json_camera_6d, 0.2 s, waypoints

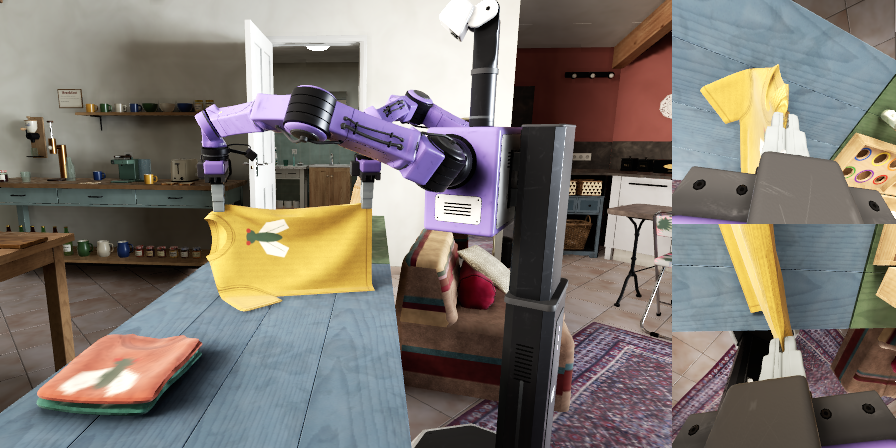R 82 -55 1201, -2 95 31, -14 -31 94, 4. L -302 -45 1150, -2 95 31, -13 -31 94, 4. Base. Camera 1197, 0 -98 -19
{"right": {"position": [0.082, -0.055, 1.201], "rotation": [-0.990, 0.020, -0.138, -0.137, -0.306, 0.942], "gripper": 0.004}, "left": {"position": [-0.302, -0.045, 1.150], "rotation": [-0.991, 0.023, -0.130, -0.131, -0.309, 0.942], "gripper": 0.004}, "base": [0.000, 0.000, 0.000]}

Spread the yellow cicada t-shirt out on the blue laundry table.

{"right": {"position": [0.081, -0.065, 1.202], "rotation": [-0.987, 0.027, -0.159, -0.159, -0.322, 0.933], "gripper": 0.004}, "left": {"position": [-0.302, -0.054, 1.141], "rotation": [-0.988, 0.026, -0.153, -0.153, -0.327, 0.933], "gripper": 0.005}, "base": [0.000, 0.000, 0.000]}
